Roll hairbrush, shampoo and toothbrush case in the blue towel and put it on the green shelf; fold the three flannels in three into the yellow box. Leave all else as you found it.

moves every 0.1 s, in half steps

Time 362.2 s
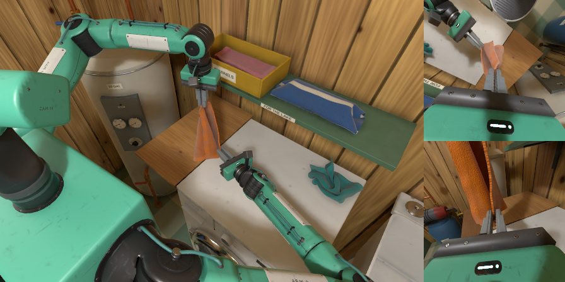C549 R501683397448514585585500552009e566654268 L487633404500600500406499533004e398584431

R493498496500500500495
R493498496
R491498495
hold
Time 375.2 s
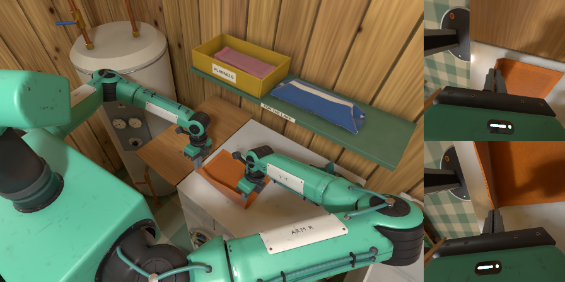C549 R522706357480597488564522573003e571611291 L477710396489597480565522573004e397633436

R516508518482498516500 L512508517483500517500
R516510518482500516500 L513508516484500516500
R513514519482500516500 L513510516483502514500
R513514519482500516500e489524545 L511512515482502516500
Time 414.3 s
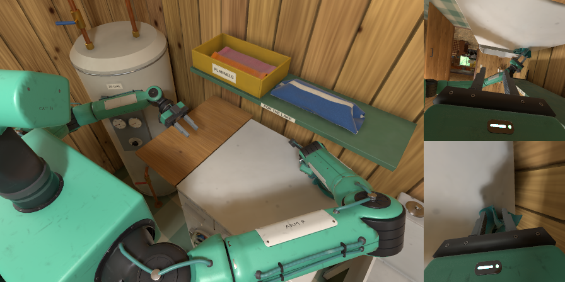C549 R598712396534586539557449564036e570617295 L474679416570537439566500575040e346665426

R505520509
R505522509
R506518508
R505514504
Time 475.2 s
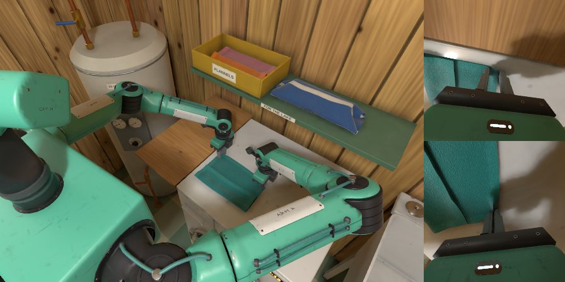C549 R546725382504600504566494574003e566619306 L503727424496600496566505575023e417640427

L494504495
L494506495500500500496
hold
L494504498501500498496
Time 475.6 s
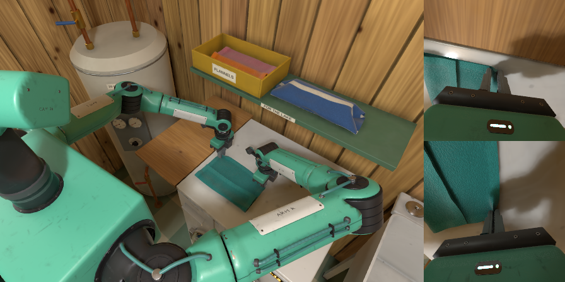C549 R546725382504600504566494574003e566619306 L502727423496600496566506575015e416640427

L493504496
L493504496500500500497
L494504495
L494506495500500500497
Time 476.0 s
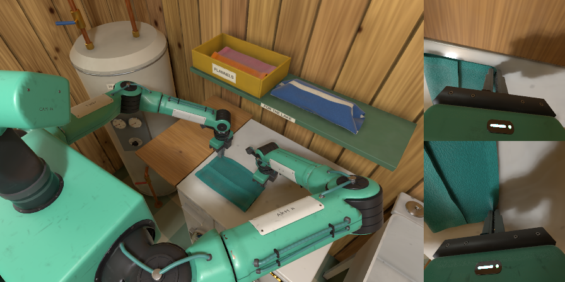C549 R546725382504600504567494574003e566619306 L502727423497600496566505575006e416640427

hold
L495504496
hold
hold
L494504498500500500506
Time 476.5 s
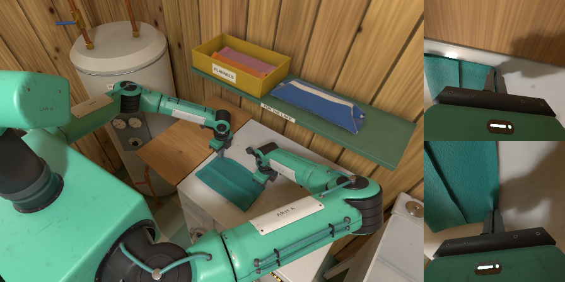C549 R546725382504600504566494574003e566619306 L501727423497600496566505575004e415640427

hold
hold
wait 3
R497494495 L495494496504500498500
R495484493503498500500 L492484494508500494500
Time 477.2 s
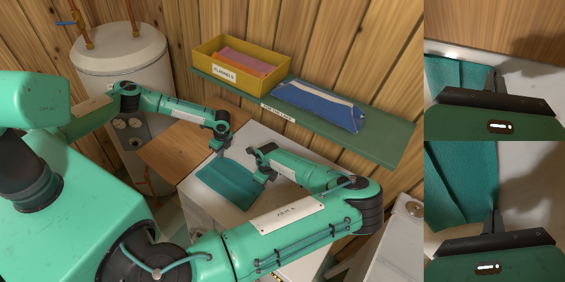C549 R546725382504600504566494574003e566619306 L501727422497600496566505575004e415639428

R491474492504498498500 L489472491512500489500
R488464490505500497500 L486464486513500487500
R486464486507500495500 L483464483516500487500
R483468483509500492500 L481468482516500487500
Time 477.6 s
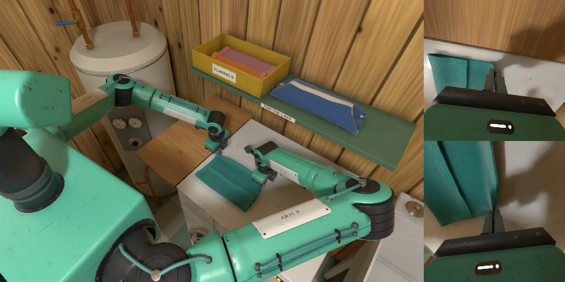C549 R544718380506599508566490575003e568615301 L499720420506600507566491574004e409634432

R481472482510500491500 L480470481513500487500e479474513
R481476479512500489500 L478476476512500489500
R478480476512500489500 L476480475512500489500
R475484474512500489500e506504477 L473484473512500489500
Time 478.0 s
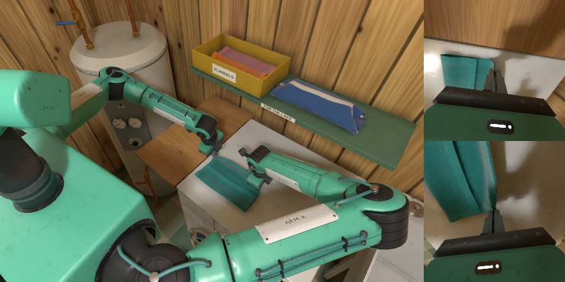C549 R540713375514598517565478573003e569612296 L495715415514598517565478573004e404629435

R475490474512500489500e509520471 L473488473513500487500
R475496474513500487500e506526477 L473496473513500487500
R475502474513500487500 L475502471515500489500
R475504474513500487500 L473504473515500489500
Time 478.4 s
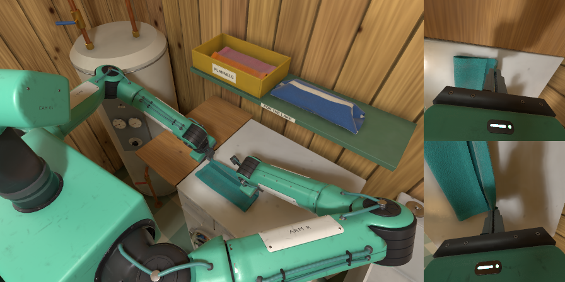C549 R535712370523594526562465570003e571616291 L489714408523594527562465570004e400629436

R475506474514500486500 L472508474513500487500
R475508474516500487500 L474510475514500486500
R475510474515500489500 L475512474516500487500
R476514475513500487500 L475514474516500487500
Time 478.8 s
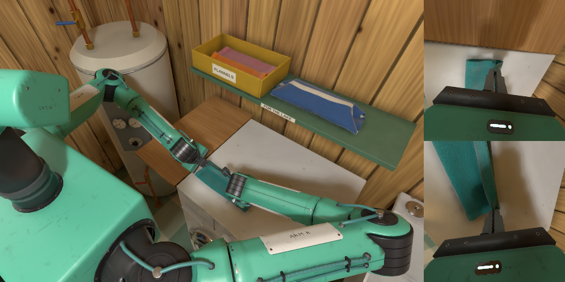C549 R531714365530589535559454566003e571622288 L484716404531588535559453566004e398633436

R479520478513500487500 L479518475513500487500
R480522481513500487500 L481522479512500489500e505526494
R483516486510500491500e495526509 L486518486510500491500e504522495
R489510491507500495500 L489512491508500494500e501518496
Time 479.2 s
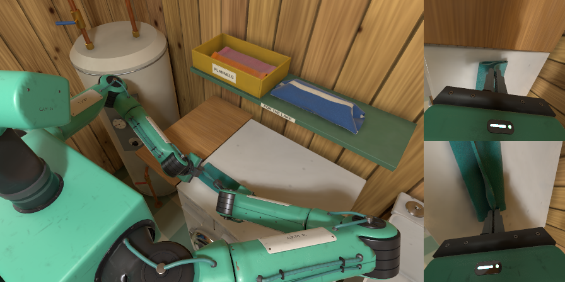C549 R526719360539581544554442561003e570629289 L480720398539581544554441560004e399639435

R494506495 L494506495e501506498
R497502497501500498500
hold
L497498500
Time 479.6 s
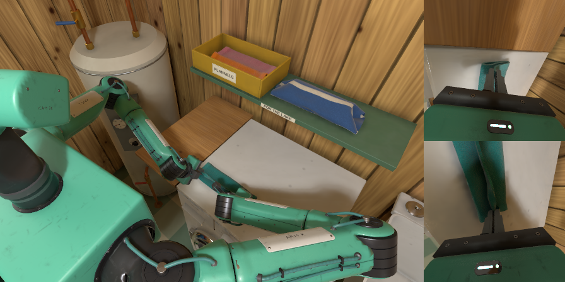C549 R526720359539580545553440560003e570630289 L480721398539580546553440559004e399640434

hold
hold
R496496499497498500511 L496496499498500499510
R494494498497498500521 L496494499498500499520
hold
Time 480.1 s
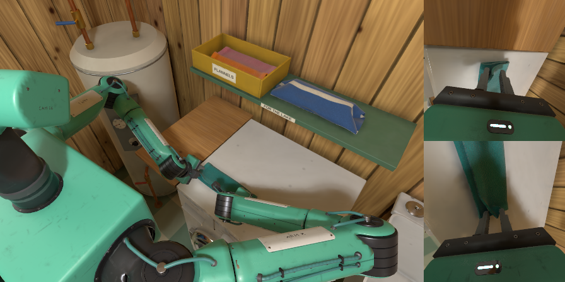C549 R526719359539581544553441561024e570630289 L479721398540580545553440560024e398639435

R496496499499500502500
R494494495495500503500 L494494495496500502500
R491490490491500508500 L491490490489500507500
R486482486484498513500 L487484487485498511500
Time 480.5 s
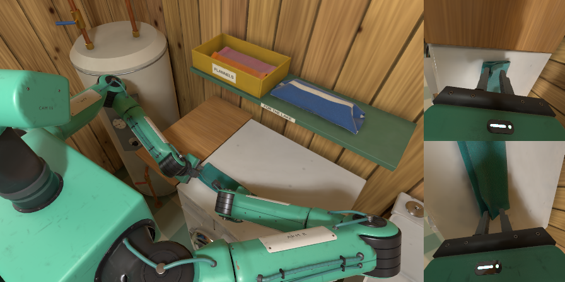C549 R524718358535585540556447564024e571628289 L478719397537584541555445563024e397638435

R484478484480494515500 L486478486481494513500
R489476488480486512500e506470484 L489476491478486508500
R495478496484478507500e506484474 L494476498477480502500
R498480499486474504500 L497478500477476499500
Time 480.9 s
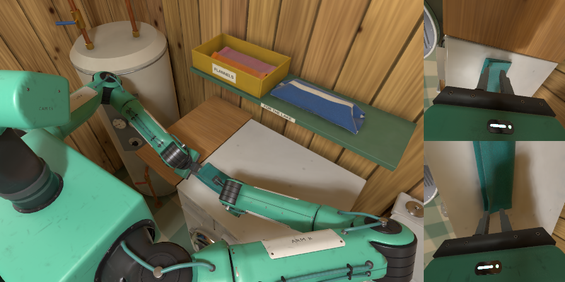C549 R523713356524592531550461577024e572622285 L477714395529591530549459577024e395635436

R500480500486474504505 L499480502477476499505
R500482500486472504500 L497484503477476499500
R500486500488472505500 L497486503477476499500
R500490500489474504500 L499490502480474499500e487502503
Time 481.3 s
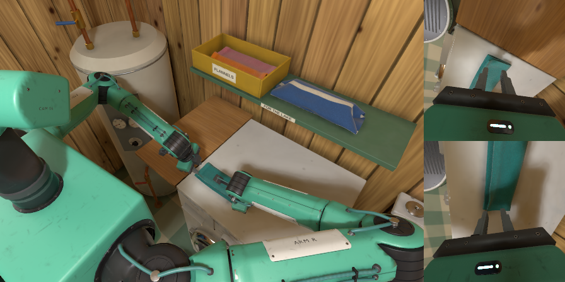C549 R523710356514595526533470589029e572616283 L477711396524595519532473591029e390636437

R500494500490472502500e500490497 L499494502482474500500
R500498500493470502500e502508486 L499498502482474500500
R500500500497470500500 L502498501484472500500
R500500500499470502500 L502498501486470501500
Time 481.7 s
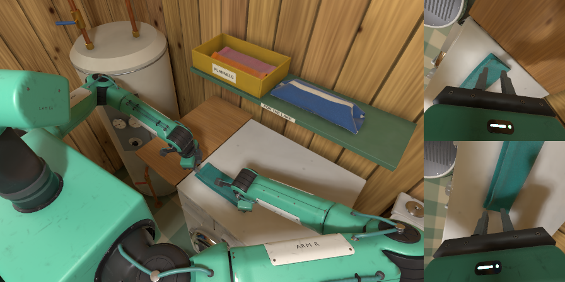C549 R523710357508597525512474596029e572616280 L477711396521597512512486598029e388638437

R500498503499470502500 L500498503486470501500
R500498503500468503500 L499500504486470501500
R502498501502468501504e499500489 L502500504486472501503
R503500503500470500500 L502500504486472501500
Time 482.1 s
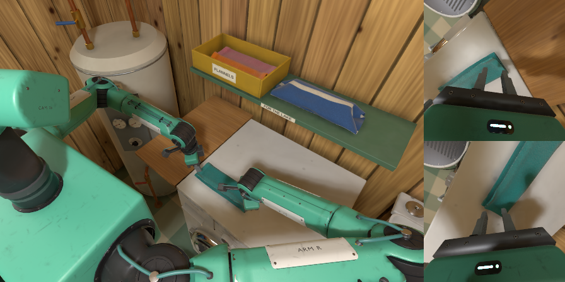C549 R524710357501597526492474596033e573614277 L478711397518598506493495600032e387640437

R502500504499470502500 L503500505484470500500
R502500504499470502500 L503502505484470500500
R502502504499470502500e500508497 L503502505486470501500
R502502504499468502500e501516493 L503502505486472501500
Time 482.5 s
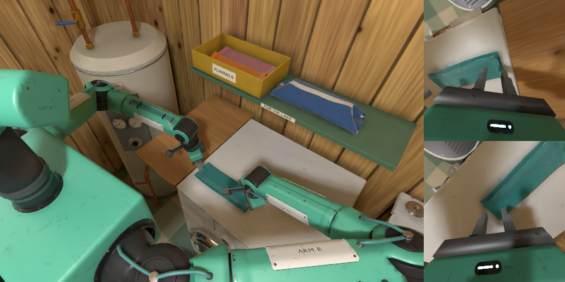C549 R525710359493597524468475591033e573614276 L479712399516599498467508594032e386644436

R505502504500468500500 L503502505486472501500
R503502505500470500500 L503504505486470501500
R502504507499470502500 L503504505484470500500
R504504508499468502500 L505504507484470500500e494510498
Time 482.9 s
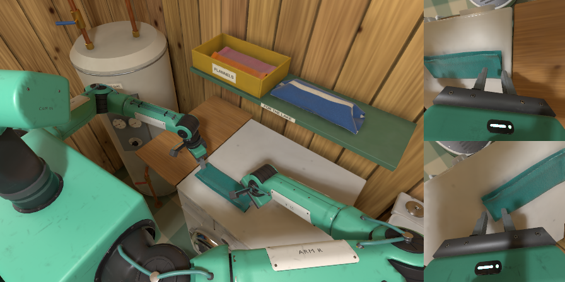C549 R526712360487597522447475581033e573615276 L481713400517598490447517583032e384647436

R505506507500468500500 L506506508486472501500
R505506507500470500500 L506506508486472501500
R503508505499470502503 L505508507487472500504
R502506504499476502500 L502506507490478499500
